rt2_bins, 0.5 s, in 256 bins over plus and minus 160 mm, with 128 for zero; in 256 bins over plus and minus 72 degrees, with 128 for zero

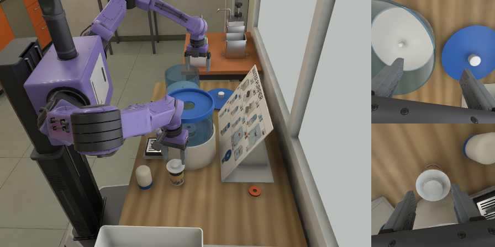R 369 -189 128, 0 0 -100, -92 39 0, 58. L 509 375 166, 0 0 -100, 92 -38 0, 94. Base. Camera 394 -883 850, 2 77 -63, 100 -7 -5

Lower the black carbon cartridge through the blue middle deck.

0 128 128 114 128 128 128 97 128 128 128 128 128 128 0 128 128 128
